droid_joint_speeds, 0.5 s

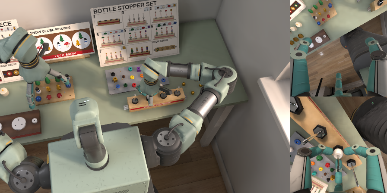R joints 79 57 -90 126 -133 104 107, 389 -255 69, 0 0 -100, -35 94 0, 30, tips 0 -23 133, 20 11 132, -20 11 132. L joints 119 38 -78 117 -103 131 -51, 351 152 375, 0 0 -100, 0 -100 0, 142, tips 0 82 147, 71 -41 147, -71 -41 147. Torso joints 349. Base. Camera -248 -54 1315, 45 -13 -88, -22 -98 3

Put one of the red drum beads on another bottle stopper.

[0.22, -0.02, 0.08, -0.01, 0.16, 0.20, -0.10, 0.80, 0.000, 0.004, -0.001, -0.003, -0.001, -0.001, 0.004, -0.001, -0.001, 0.00, 0.00, 0.00, 0.00, 0.00, 0.00, 0.00, 0.00, 0.000, 0.000, 0.000, 0.000, 0.000, 0.000, 0.000, 0.000, 0.000, 0.000, 0.000, 0.000, 0.000]
